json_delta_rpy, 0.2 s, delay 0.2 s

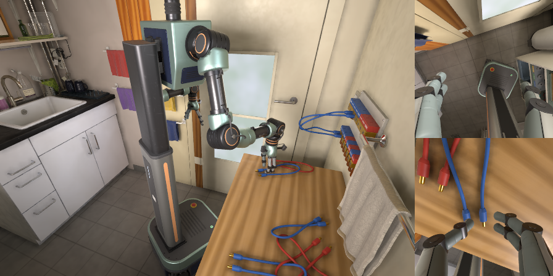R 328 -354 841, -3 2 -100, -41 -91 0, 34, tips 0 -26 145, 12 25 147, -12 25 147. L 272 255 893, 0 0 -100, 25 -97 0, 126, tips 0 75 145, 12 -74 147, -12 -74 147. Base. Camera -400 -880 1523, 49 71 -51, 82 -58 -2

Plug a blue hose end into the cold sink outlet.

{"right": {"position": {"x": 0.2, "y": 0.2, "z": -17.4}, "rotation": {"roll": 0.5, "pitch": 1.3, "yaw": 0.4}, "grip": 0.23, "index": {"index_x": 0.0, "index_y": -1.6, "index_z": -0.3}}}
